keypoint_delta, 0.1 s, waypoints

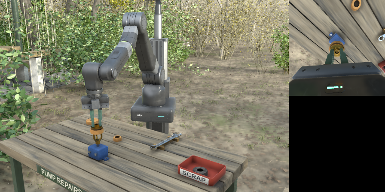R -210 412 1122, 0 100 0, 98 0 20, 18. Base. Camera 570, 0 25 97, 100 1 0

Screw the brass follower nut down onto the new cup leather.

R500499500517500508483500489 B500500500
